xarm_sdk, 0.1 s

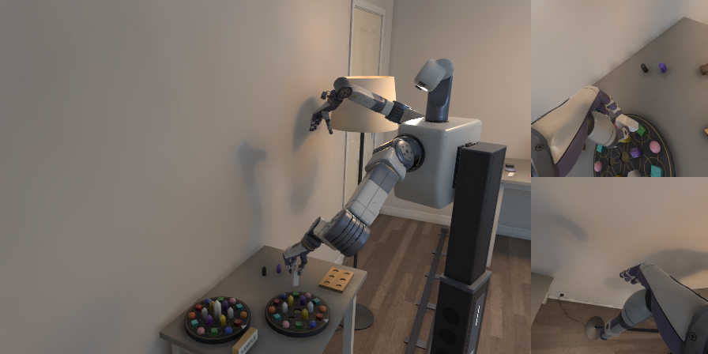R 605 -54 572, 0 0 -100, 100 0 0, 96, tips 15 -12 123, 21 106 124, 4 106 125, -13 107 122, -28 104 102. L 344 383 126, 0 0 -100, -91 -41 0, 10, tips 15 -29 124, 16 -63 125, 7 -45 62, -10 -42 56, -22 -41 51. Camera -528 1269 886, 72 -62 -30, -66 -75 -2
right.set_servo_cartesian([605.3, -53.8, 572.1, -180.0, 0.0, 90.0])
right.set_gripper_position(850)
right.move_thumb(15.0, -12.0, 123.1)
right.move_index(21.1, 105.6, 124.2)
right.move_middle(4.0, 106.3, 125.3)
right.move_ring(-12.5, 106.7, 121.6)
right.move_little(-28.1, 104.4, 102.2)
left.set_servo_cartesian([344.0, 382.5, 126.2, 180.0, 0.2, -66.0])
left.set_gripper_position(87)
left.move_thumb(15.1, -29.4, 123.9)
left.move_index(15.9, -63.4, 124.8)
left.move_middle(6.6, -45.1, 62.5)
left.move_ring(-10.3, -41.8, 56.3)
left.move_little(-21.7, -41.4, 51.4)

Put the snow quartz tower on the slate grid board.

right.set_servo_cartesian([605.4, -53.9, 572.1, -180.0, 0.0, 89.9])
left.set_servo_cartesian([312.5, 409.1, 126.2, 180.0, 0.2, -68.0])
left.set_gripper_position(0)
left.move_thumb(16.3, -42.4, 120.0)
left.move_index(17.1, -51.5, 121.2)
left.move_middle(6.6, -45.1, 62.4)
left.move_ring(-10.5, -42.1, 56.1)
left.move_little(-21.3, -41.4, 51.3)
